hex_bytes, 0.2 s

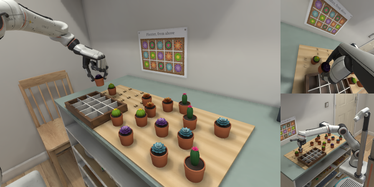R -258 232 844, 1 100 1, 99 -1 17, 28, tips 21 32 177, 21 99 178, 9 64 91, -14 60 81, -31 59 74. Base. Camera 375, -4 39 92, 99 10 0

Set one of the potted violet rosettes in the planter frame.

7E96608AF8017F8773E84800800800800800800800800800800800800800800800800800800
